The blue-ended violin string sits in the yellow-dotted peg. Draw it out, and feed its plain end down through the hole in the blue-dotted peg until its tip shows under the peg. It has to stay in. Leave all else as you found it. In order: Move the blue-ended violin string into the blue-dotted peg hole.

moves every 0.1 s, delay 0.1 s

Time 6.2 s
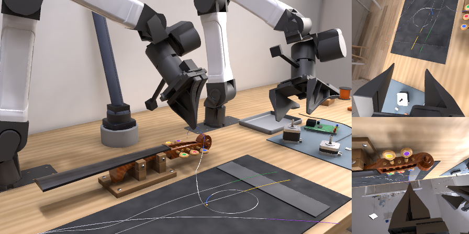C518 R511564428555571456564497577000 L566557429489577437439545565075

R509502501484498501500
R508501499484499501500
R506499497486499501500
hold
hold
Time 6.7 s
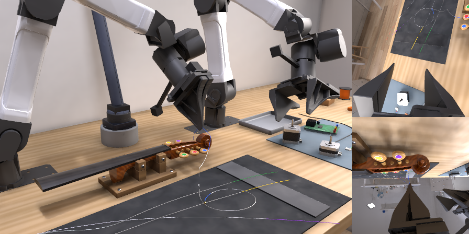C518 R515565431556564448563508578000 L566557429489577437439545565075

R499498495495500501500
hold
hold
R501505498499501501500
R502509498500502501500
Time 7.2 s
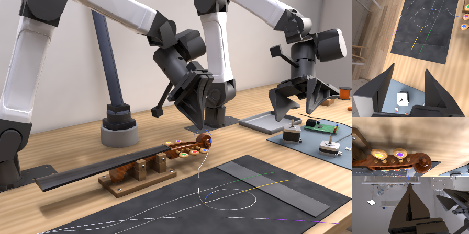C518 R515565430556563446563511577000 L566557429489577437439545565075

R502510499
R501506500501502500500
hold
hold
hold
R501500500501502499500
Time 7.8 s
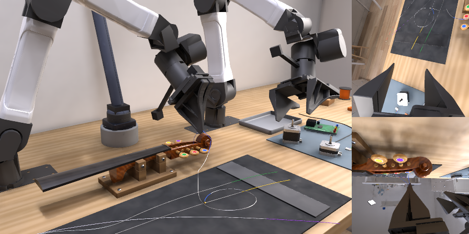C518 R515567429554563445564512576000 L566557429489577437439545565075

hold
hold
R500501500501501499500
hold
hold
R501500500
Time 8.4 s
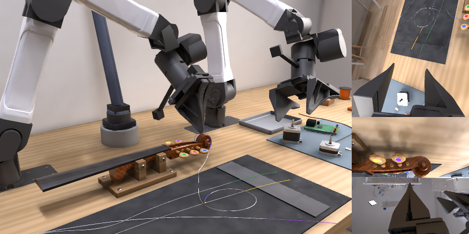C518 R515567429554563445564511576000 L566557429489577437439545565075

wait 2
R501502500500500500500
R501504500499500501500
R500506500499500502500
R500507500
hold
R500503499
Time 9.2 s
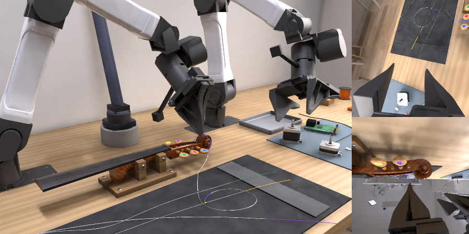C518 R515569429554564445564512576000 L566557429489577437439545565075

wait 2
R500505500499500501500
R500507500499500502500
R500509500
R500509499499500502500
hold
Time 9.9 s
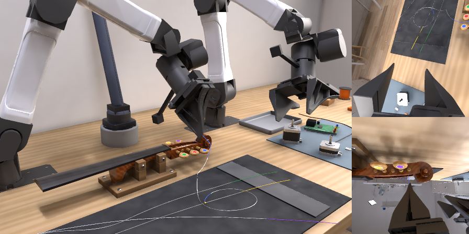C518 R515570429552564444564514576000 L566557429489577437439545565075

hold
hold
hold
R499502499500500501514
R498502498500500501521
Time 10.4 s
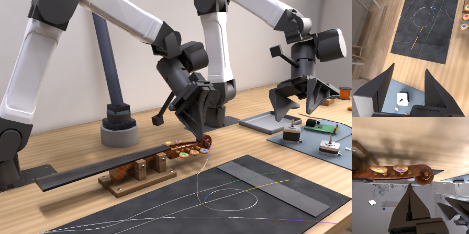C518 R515571429552564444564515576011 L566557429489577437439545565075

hold
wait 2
R500500499
hold
hold
R497492503500500500500
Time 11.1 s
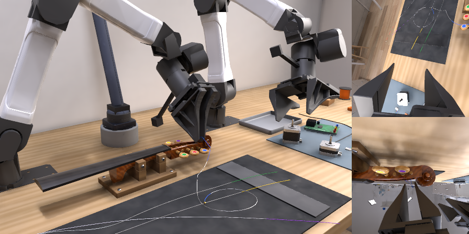C518 R515572428551564443564516575021 L566557429489577437439545565075

R494484507500501499524
R490475512503503499500
R487468513507506498500
R490465513513509496500
R490465504514512497500
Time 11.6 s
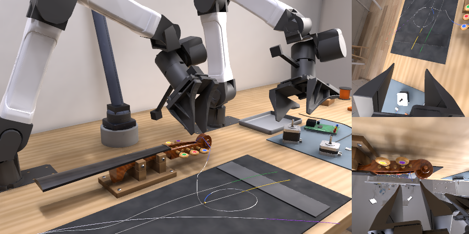C518 R514566431552564444564513575045 L566557429489577437439545565075

R491467498514513497500
R492471497513512498500
R492477496510510499500
R493483498508508500500
R493490499
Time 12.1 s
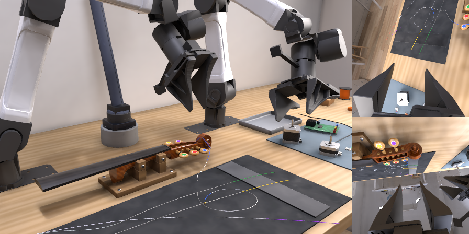C518 R513553432550569447574498567045 L566557429489577437439545565075

hold
R495498500503502501500
R496499500
hold
hold
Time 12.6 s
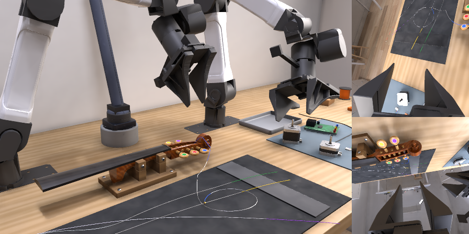C518 R512551432548571448576496564045 L566557429489577437439545565075

hold
hold
hold
hold
hold
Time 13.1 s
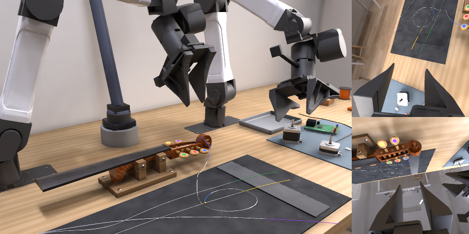C518 R512551432548571448576495564045 L566557429489577437439545565075

hold
hold
hold
hold
hold
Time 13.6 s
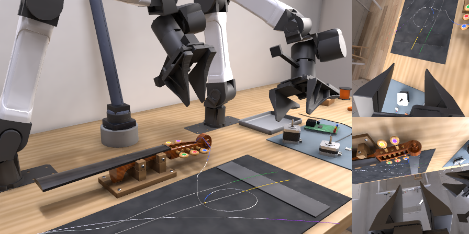C518 R512551432548571448576495564045 L566557429489577437439545565075

done
